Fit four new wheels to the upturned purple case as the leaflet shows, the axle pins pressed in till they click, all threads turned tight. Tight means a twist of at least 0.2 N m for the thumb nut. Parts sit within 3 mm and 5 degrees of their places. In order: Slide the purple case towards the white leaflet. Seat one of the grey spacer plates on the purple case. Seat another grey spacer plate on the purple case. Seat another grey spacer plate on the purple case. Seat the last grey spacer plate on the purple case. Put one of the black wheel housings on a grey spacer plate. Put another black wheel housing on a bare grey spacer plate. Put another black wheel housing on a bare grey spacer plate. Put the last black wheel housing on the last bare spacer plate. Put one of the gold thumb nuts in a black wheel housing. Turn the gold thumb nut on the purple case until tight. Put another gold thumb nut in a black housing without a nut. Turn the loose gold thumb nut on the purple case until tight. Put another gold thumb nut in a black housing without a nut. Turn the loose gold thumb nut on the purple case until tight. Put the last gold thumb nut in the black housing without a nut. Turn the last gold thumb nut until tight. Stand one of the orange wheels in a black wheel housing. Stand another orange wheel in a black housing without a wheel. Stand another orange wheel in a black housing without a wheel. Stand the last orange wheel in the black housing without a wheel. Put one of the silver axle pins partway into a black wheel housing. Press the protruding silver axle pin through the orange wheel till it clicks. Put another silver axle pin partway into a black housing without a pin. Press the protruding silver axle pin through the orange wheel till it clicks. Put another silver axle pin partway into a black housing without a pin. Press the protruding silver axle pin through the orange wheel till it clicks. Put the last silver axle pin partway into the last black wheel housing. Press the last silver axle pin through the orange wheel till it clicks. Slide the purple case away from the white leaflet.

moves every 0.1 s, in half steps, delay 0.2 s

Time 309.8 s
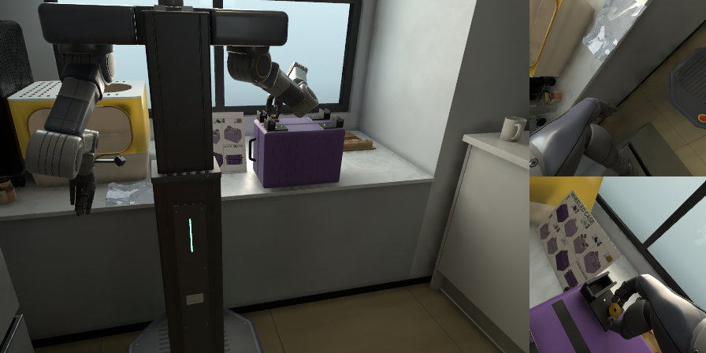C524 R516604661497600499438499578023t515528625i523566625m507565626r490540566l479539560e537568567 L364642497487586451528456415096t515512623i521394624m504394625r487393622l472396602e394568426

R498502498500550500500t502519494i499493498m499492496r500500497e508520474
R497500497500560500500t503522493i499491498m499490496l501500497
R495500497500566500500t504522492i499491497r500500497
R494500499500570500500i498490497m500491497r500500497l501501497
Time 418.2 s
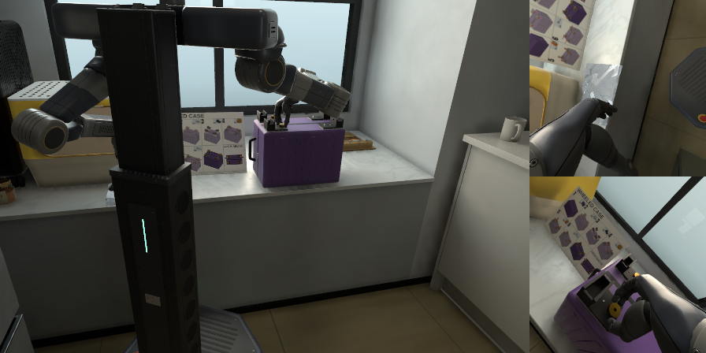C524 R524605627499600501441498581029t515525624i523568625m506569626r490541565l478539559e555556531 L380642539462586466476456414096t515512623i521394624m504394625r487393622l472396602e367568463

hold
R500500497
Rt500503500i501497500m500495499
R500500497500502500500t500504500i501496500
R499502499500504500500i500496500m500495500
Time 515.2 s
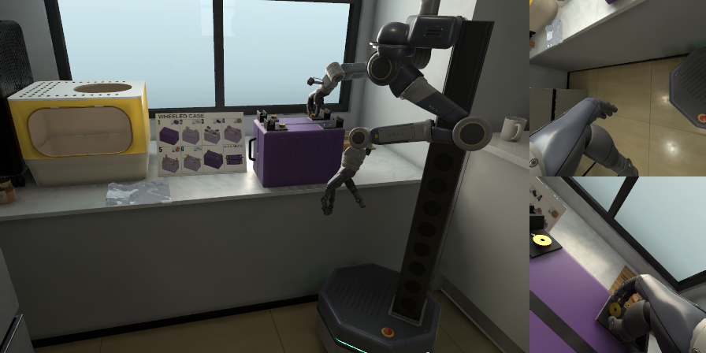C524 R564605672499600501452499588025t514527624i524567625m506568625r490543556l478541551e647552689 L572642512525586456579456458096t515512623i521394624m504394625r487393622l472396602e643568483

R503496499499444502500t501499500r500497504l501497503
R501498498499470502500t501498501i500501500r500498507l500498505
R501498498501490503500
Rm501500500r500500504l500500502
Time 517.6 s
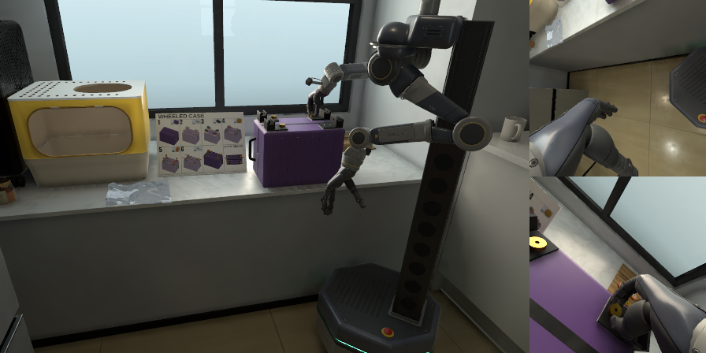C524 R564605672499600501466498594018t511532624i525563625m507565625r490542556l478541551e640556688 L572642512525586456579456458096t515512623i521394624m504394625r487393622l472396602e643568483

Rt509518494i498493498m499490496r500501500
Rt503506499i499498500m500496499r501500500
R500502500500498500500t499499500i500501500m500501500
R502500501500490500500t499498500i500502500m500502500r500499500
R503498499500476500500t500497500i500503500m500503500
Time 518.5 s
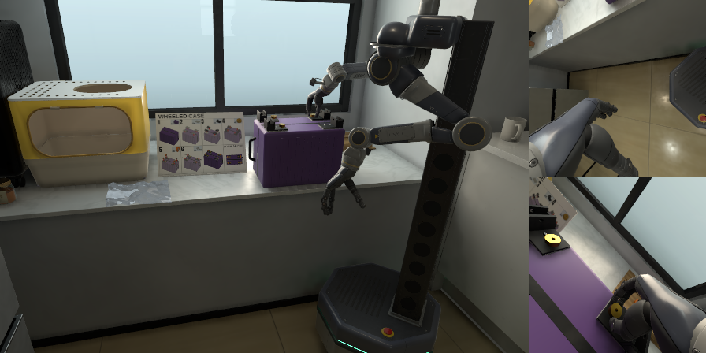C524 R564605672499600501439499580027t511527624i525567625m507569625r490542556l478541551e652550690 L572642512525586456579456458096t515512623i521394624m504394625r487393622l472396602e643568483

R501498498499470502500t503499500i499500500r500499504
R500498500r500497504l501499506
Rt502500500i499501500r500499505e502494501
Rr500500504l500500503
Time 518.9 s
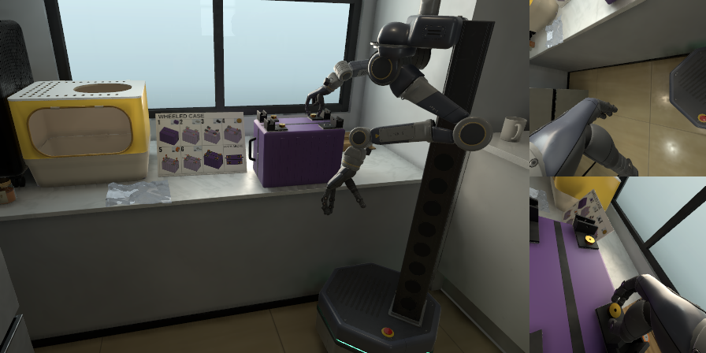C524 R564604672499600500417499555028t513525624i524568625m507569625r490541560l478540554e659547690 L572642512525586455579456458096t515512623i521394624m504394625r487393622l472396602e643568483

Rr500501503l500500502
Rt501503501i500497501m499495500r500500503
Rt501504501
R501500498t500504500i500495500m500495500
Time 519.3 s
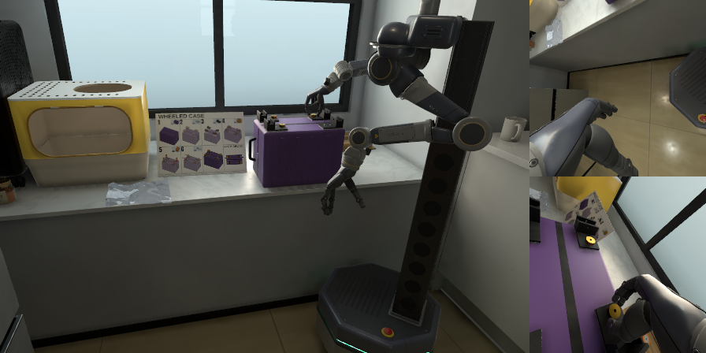C524 R564604673499600500417499555028t515525624i523569625m507568625r490540565l478540558e659546690 L572642512525586455579456458096t515512623i521394624m504394625r487393622l472396602e643568483

R501502498500502500500t500501499i500498499m500499499l500500501
R501504498500504500500t501511497i500494498m500495498r500501498l500500499
R501504498500508500500t502521493i499491497m499490496r500500497l500500497
R501502498500516500500t503526491i498488496m499488495r500500497l501500497
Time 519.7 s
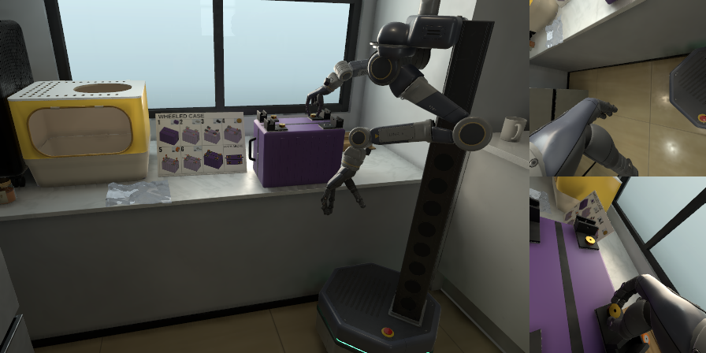C524 R564605673499600500417499556022t515528624i524565625m506565625r490540566l478539559e659547690 L572642512525586455579456458096t515512623i521394624m504394625r487393622l472396602e643568483

R501502498500526500500t504528489i498488496m500487494r500500497l501501497
R500502500500536500500t505530487i498486495m500485493r500500497
R500502500501542498500t507533485i498484494m500483492r500500497l500500498e458520500
R500502500501546498500i497485495m499482492r500500497l500500498
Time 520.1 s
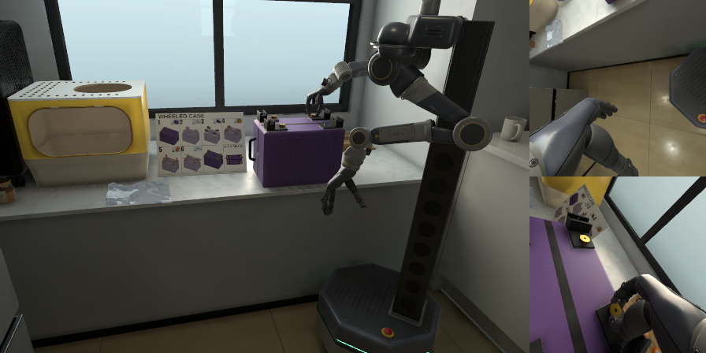C524 R564605672498600500429499570018t512531623i524562625m507564625r490540562l479540555e654551689 L572642512525586456579456458096t515512623i521394624m504394625r487393622l472396602e643568483

R502502501500546500500t510533486l500500498e448518494
R502502501500544500500t512532486i496487495r500501497l500501498
R503502499501536498500t513530488i497489496m498483493l500501498
R503502499501528498500t513527490m498485494
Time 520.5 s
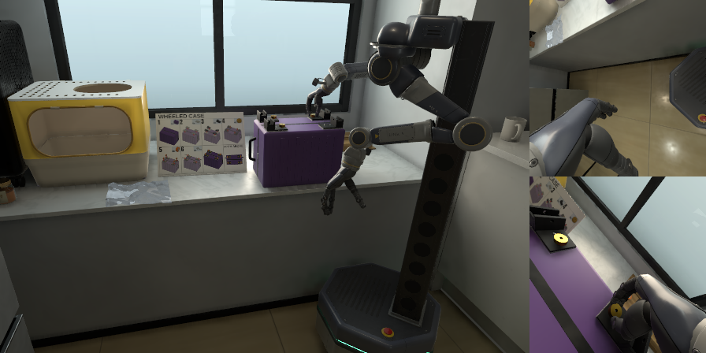C524 R564605672498600501451499587017t509531623i524561625m507565625r490540559l479540553e644554688 L572642512525586456579456458096t515512623i521394624m504394625r487393622l472396602e643568483

Rt513526491i498490497r499501499l500501499
Rt511524491i498491497
Rt506523492i498493498m499485494r499501499
Rt505522492m499486494r500501499
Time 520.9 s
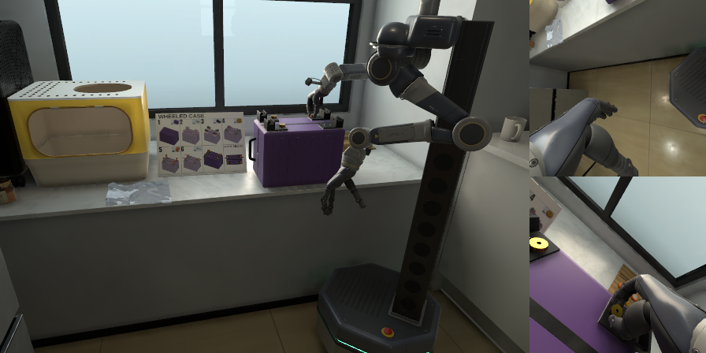C524 R563605672499600502465498594017t516531624i524561625m506565625r490542557l478542551e640556688 L572642512525586456579456458096t515512623i521394624m504394625r487393622l472396602e643568483

R506502501t504517495i499495498m500489496
Rt501506499i500498500m500496499
R506500501500500500500t500499500i500501500m500501500r500499501
R506498501500490500500t500498500i500502500m500502500
R506498501498476499500t501497500i500503500m500503500e528482508
R506496501498448499500t501497500i500503500m500503500
R504494500500422500500i500502500m500502500e585462510
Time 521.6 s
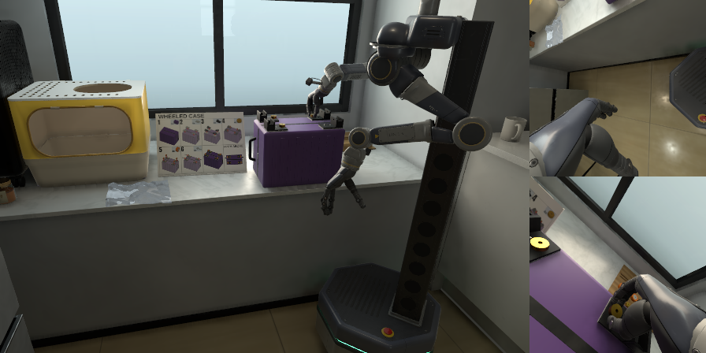C524 R563605672499600501460498592022t516528624i524563625m506567625r490541557l478542551e643554688 L572642512525586456579456458096t515512623i521394624m504394625r487393622l472396602e643568483

R504496500502426501500m499500500
R503496499501444503500t499499500i500501500m500499500r500500502l500499502
R501496498499470502500i500501500l501498502
Rl501498502
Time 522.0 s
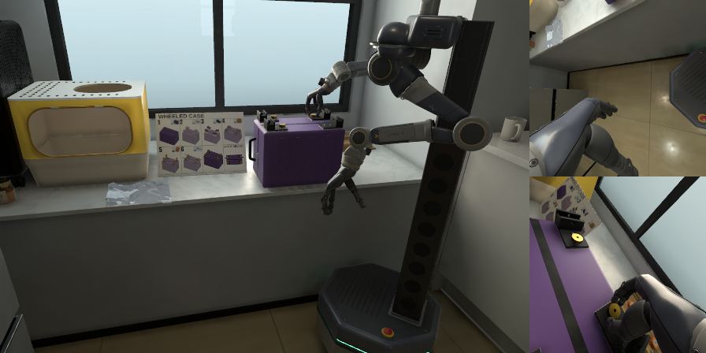C524 R564605673499600501422499562027t516526624i524566625m506569625r490541557l478542551e658548690 L572642512525586455579456458096t515512623i521394624m504394625r487393622l472396602e643568483

R500498500500498500500i500501500r500500503l501498502
Ri500502500r500500504l501498503
Rr500500504l500500505
Rt499504500i500497500m500495500r500499505l500500505
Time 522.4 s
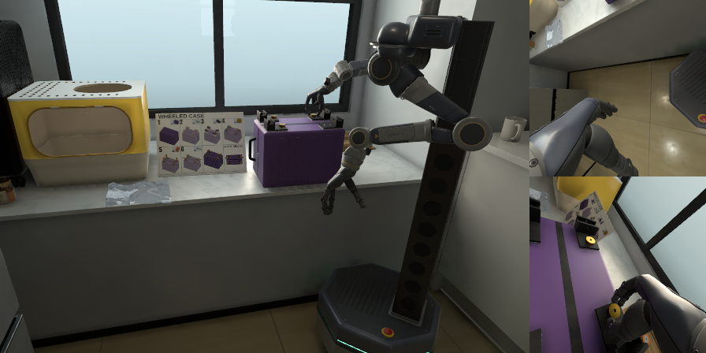C524 R564604673499600500416499555028t516525624i524567625m506569625r490541560l479539554e659547690 L572642512525586455579456458096t515512623i521394624m504394625r487393622l472396602e643568483

R501500498t499505500
R501502498500502500500i500496500m500494500
R501502498t500499500i500496500m500499500
R501504498500504500500t501507498i499498499m500496498l500500499
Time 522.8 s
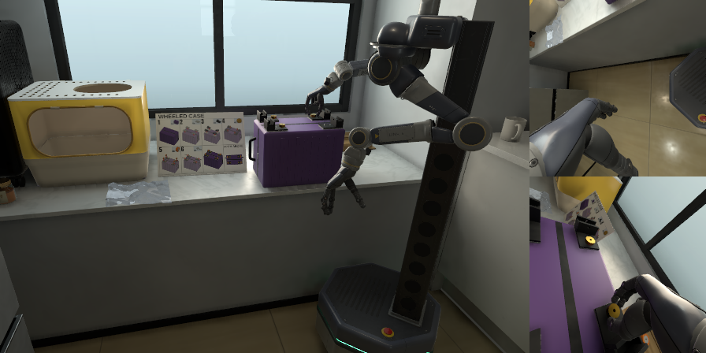C524 R564604673499600500416499555023t515528625i524565625m506565626r490540566l479539560e659547690 L572642512525586455579456458096t515512623i521394624m504394625r487393622l472396602e643568483

R502506497500510500500t502521493i498492497m499490495r500501498l500500498
R502504497500516500500t504534486i498487495m499485493r500500497l501500497e486506501
R501502498500526500500t504535485i498484495m499484493r500500497
R501502498500534500500m500484493r500500497l501501497
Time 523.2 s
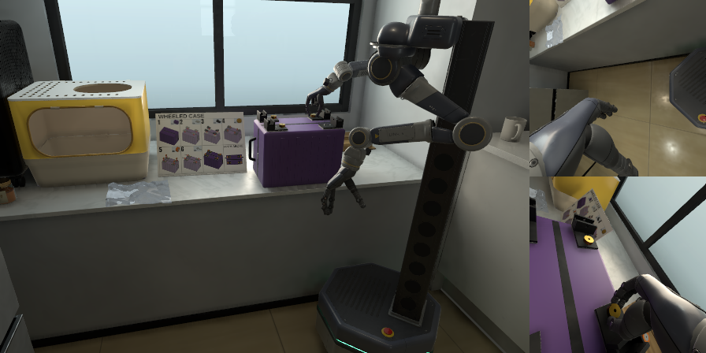C524 R564605673498600500420499560019t515530624i524564624m506563625r490540565l479539558e658548689 L572642512525586455579456458096t515512623i521394624m504394625r487393622l472396602e643568483

R498502499500542500500t505533486m500483493r500500497
R500502500501546498500r500500497l500500498e450522497
R500502500501546498500t509531486i497487495r500500497l500500498
R502502501500544500500t510529488i497490496m499484493l500500498
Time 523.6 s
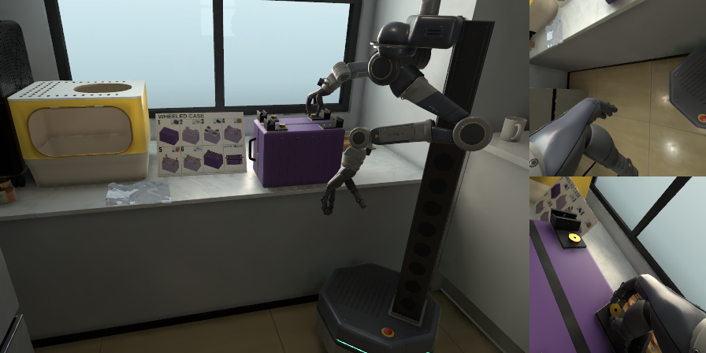C524 R564605672498600501438498579017t510531623i525561624m506564625r490540561l479540555e649553689 L572642512525586456579456458096t515512623i521394624m504394625r487393622l472396602e643568483

R503502499500536500500t512526490i497492497m499485493r500501497l500501498e461512495
R504502500500526500500t514524491l500501498
R504502500501514498500t515523492i498493498m499485494
Rt516522492r499501499l500501499
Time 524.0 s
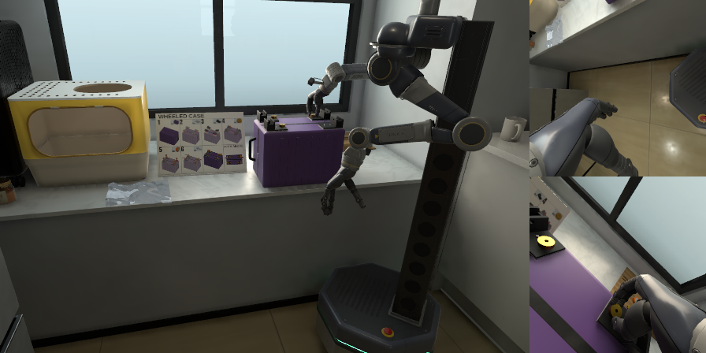C524 R563605672498600501463498593017t507531623i524561624m507565625r491541557l479540552e641556688 L572642512525586456579456458096t515512623i521394624m504394625r487393622l472396602e643568483

R504502500498504499500t516522492m499486494
Rt516522492r499501499l500501499
Rt515522492r500502499
Rt511517495i498494498m499489496r500501499
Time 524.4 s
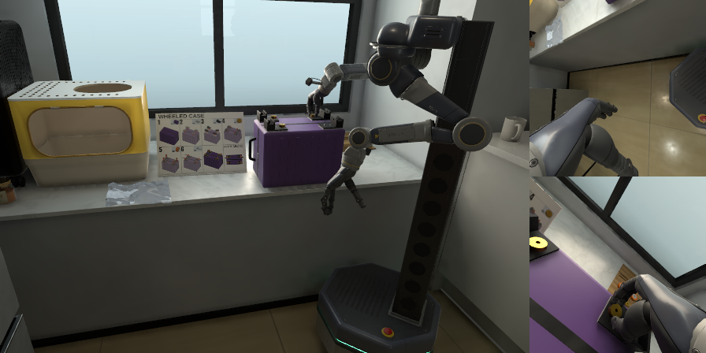C524 R564605672499600501465499594018t510531623i524561625m507565625r490542557l478541551e640556688 L572642512525586456579456458096t515512623i521394624m504394625r487393622l472396602e643568483

R503502499500502500500t503506499i499498499m500496499r500500501
Rt499499500i500501500m500501500r500499501l500500501
R504502500t500498500i500502500m500502500
Rt501497500i500503500m500503500
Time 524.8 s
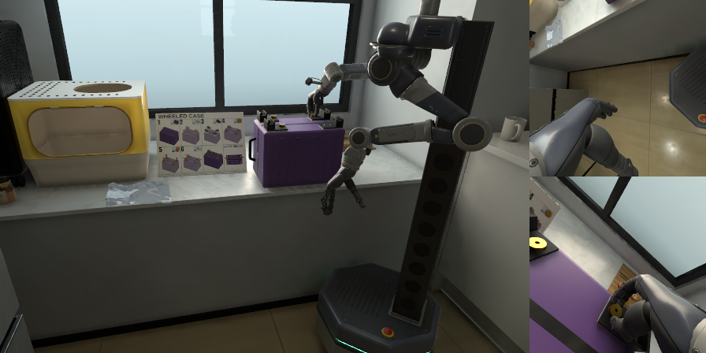C524 R563605672499600501466498594019t510530624i524562624m507566626r490542556l478542551e640556688 L572642512525586456579456458096t515512623i521394624m504394625r487393622l472396602e643568483

R503496499t501496500i500504500m500504500
R503490499t503490500i500512500m500509500r500499504l500500501
R501478498t504491501i499511501m500507500l501497503
R503466499t504494501i499507501l501499503
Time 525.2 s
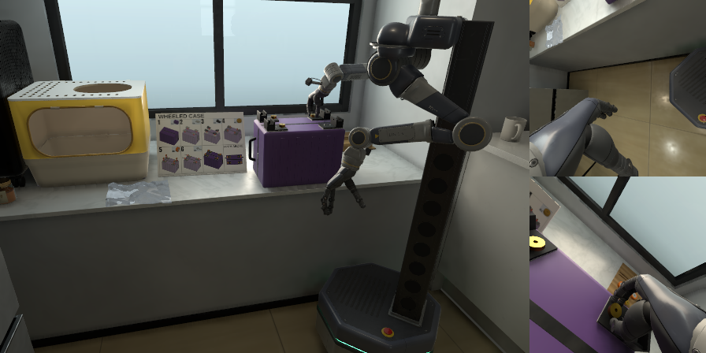C524 R564605673499600501466499594028t510526624i525567625m507570626r490542557l478542552e640556688 L572642512525586455579456458096t515512623i521394624m504394625r487393622l472396602e643568483

R506452506500498500500r500500502l501498505
R509444520i500499500r500500502e514468511
R520448543r500500502l500499504e538468511
R530462566r500500502l500500502e560474509
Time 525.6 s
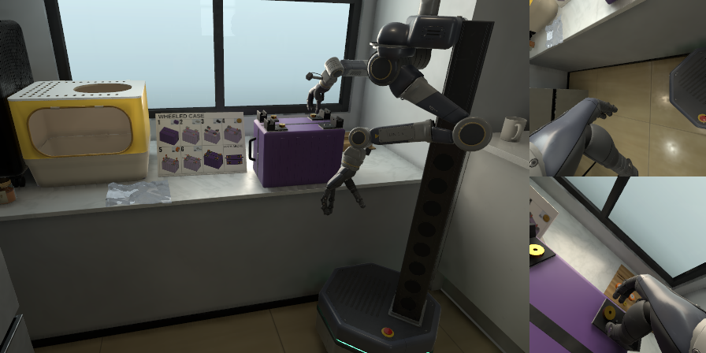C524 R564597674499600501466499594043t514518625i524576626m507576626r490541561l479539556e642552689 L572642512525586455579456458096t515512623i521394624m504394625r487393622l472396602e643568483

R537482584500498500500r500500502e576484502
R542500596r500500502l501500501e583494495
R542516599500498500500r500500502e580504488
R542530596t501500500e570508485
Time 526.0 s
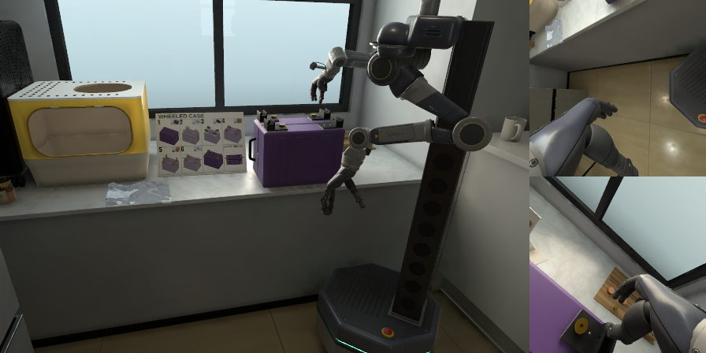C524 R571590689499600501465499594043t514518625i524575625m507576626r490541564l478539559e657548690 L572642512525586456579456458096t515512623i521394624m504394625r487393622l472396602e643568483

R539542592500498500500e555514482
R538552587e547518482
R535564580500498500500e535524482
R534574575e525528482
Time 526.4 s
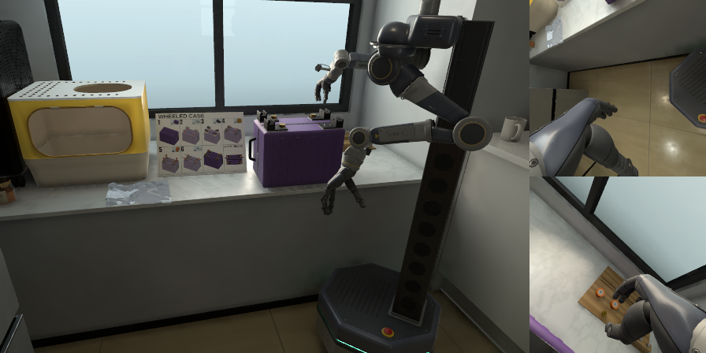C524 R579598711500600500463500593043t515518625i524575625m507576626r490541566l479539560e670551686 L572642512525586456579456458096t515512623i521394624m504394625r487393622l472396602e643568483

R529584567e512534484
R525590558e504536486
R520598548e494538487
R517604541503498499500e488542485
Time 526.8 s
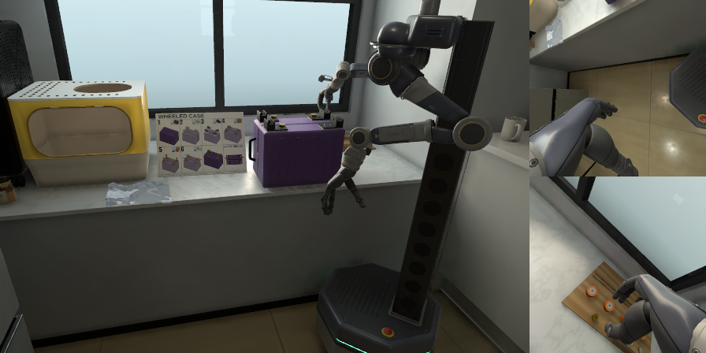C524 R586615727500600499463501593043t515518625i524575625m507576626r490541566l479539560e673557683 L572642512525586456579456458096t515512623i521394624m504394625r487393622l472396602e643568483

R512610531e479546485
R510614522e472548485
R506614513e466548483
R503606507e463544484
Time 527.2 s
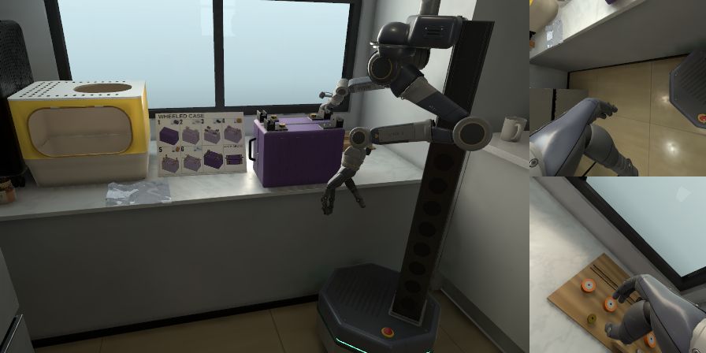C524 R590638736501600500462500592043t515518625i524575625m507576626r490541566l479539560e669566680 L572642512525586455579456458096t515512623i521394624m504394625r487393622l472396602e643568483

R501582503
R500554500
R499524497
hold
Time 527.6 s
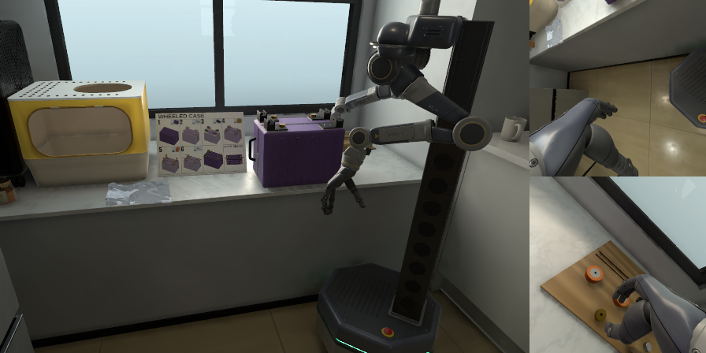C524 R591659738501600500462500592043t515518625i524575625m507576626r490541566l479539560e662574677 L572642512525586455579456458096t515512623i521394624m504394625r487393622l472396602e643568483

hold
hold
hold
hold
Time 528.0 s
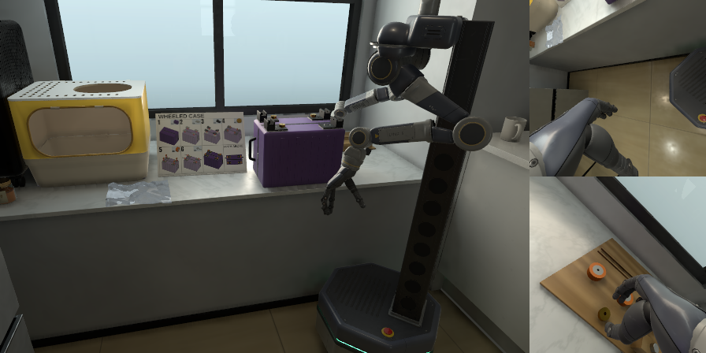C524 R591660738500600501462500592043t515518625i524575625m507576626r490541566l479539560e662574677 L572642512525586455579456458096t515512623i521394624m504394625r487393622l472396602e643568483

hold
hold
hold
R499498497
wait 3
R498506499
R498516499
R499526497
R499530497499500502500
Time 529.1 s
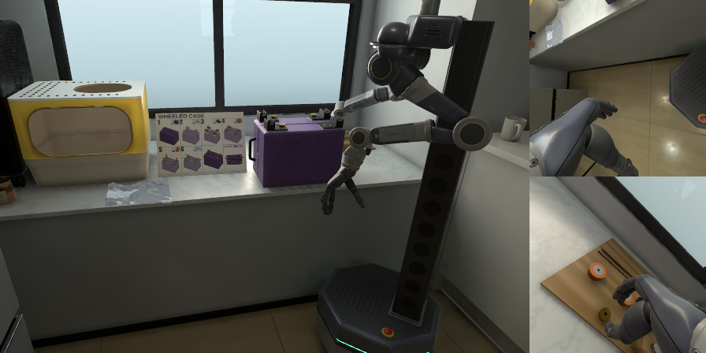C524 R590662738500600500462500592043t515518625i524575625m507576626r490541566l479539560e660575677 L572642512525586455579456458096t515512623i521394624m504394625r487393622l472396602e643568483

R499528497
R501524498500500500500
R501518498
R501512498
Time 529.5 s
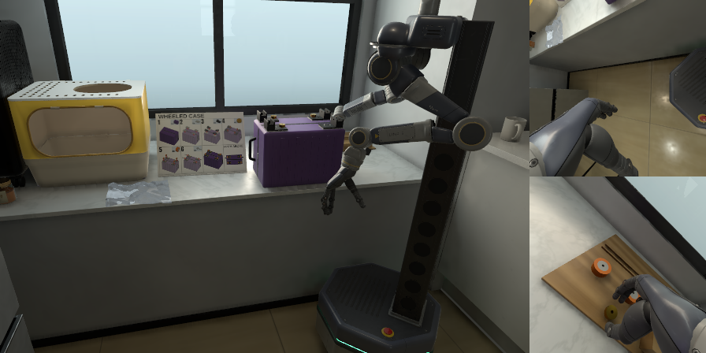C524 R590668738500600500462500592043t515518625i524575625m507576626r490541566l479539560e657578675 L572642512525586455579456458096t515512623i521394624m504394625r487393622l472396602e643568483

hold
hold
hold
hold
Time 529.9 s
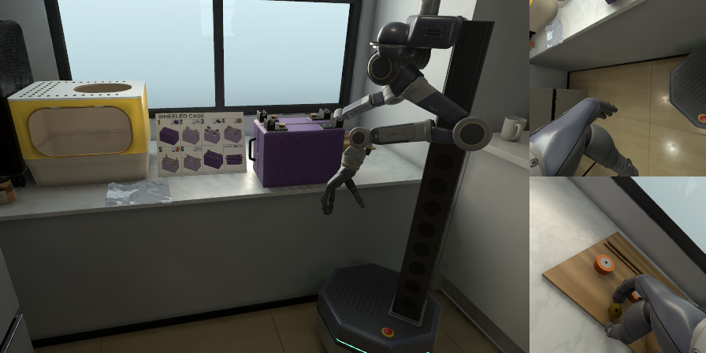C524 R590671738500600500462500592043t515518625i524575625m507576626r490541566l479539560e655578675 L572642512525586455579456458096t515512623i521394624m504394625r487393622l472396602e643568483

hold
Rt500509500i500491500m499491500
Rt500513500i500488500m499487500
Rt500503500i500497500m500497500
Rt500506498i499497499m500497498r500500499l500500499
Rt501511497i499494499m500495498r500500497l500500498
Rt501515497i499492499m500492498l501500497
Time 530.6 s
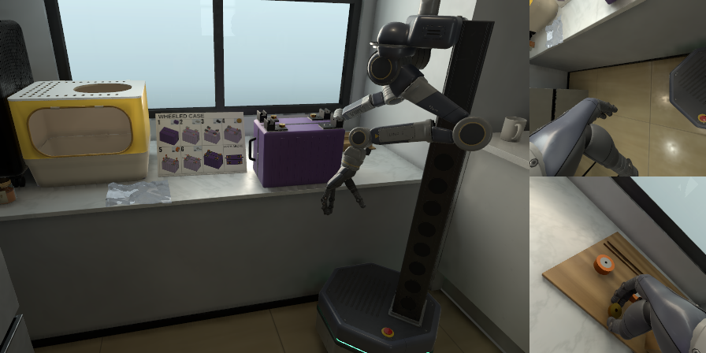C524 R590671738500600500462500592026t515526624i524567625m506568625r490541566l479539560e655578675 L572642512525586455579456458096t515512623i521394624m504394625r487393622l472396602e643568483

Ri499493498r500500497
Rm500494498r500500497l501501497
hold
Rr500500497l500500498
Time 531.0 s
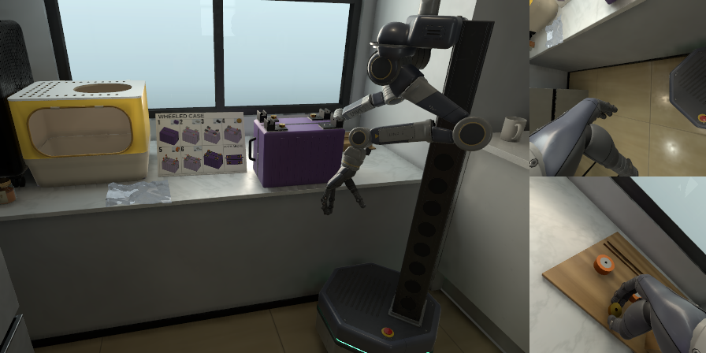C524 R590671738500600500462500592020t515530624i523564625m506565625r490540562l479539557e655578675 L572642512525586455579456458096t515512623i521394624m504394625r487393622l472396602e643568483

R502494501l500500498
R503490499r500501497l500500498
R501484498
R499478497i500495499l500501498e512488507
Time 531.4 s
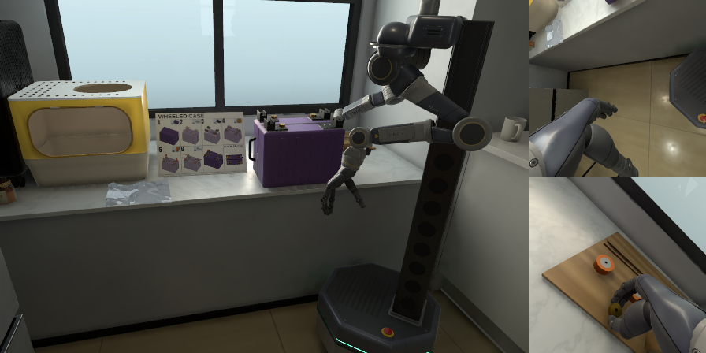C524 R590670738500600500462500592020t515530624i523564625m506565625r490540559l479539554e656578675 L572642512525586455579456458096t515512623i521394624m504394625r487393622l472396602e643568483

R501476498r499501498
R501476498
R499480497
Rr500501499l500501499
